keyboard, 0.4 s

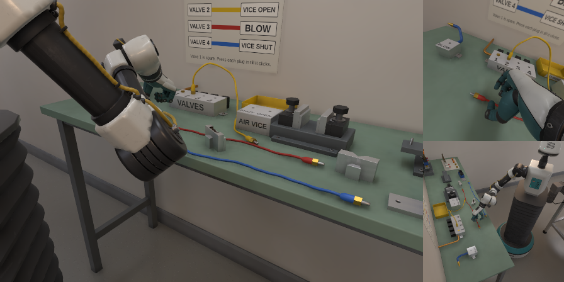R -183 267 870, -31 93 22, 56 -1 83, 18, tips 17 24 107, 17 69 108, 6 44 74, -10 41 66, -21 39 60. Base. Camera 1181, 0 41 91, 100 0 0

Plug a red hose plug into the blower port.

> a1 f2
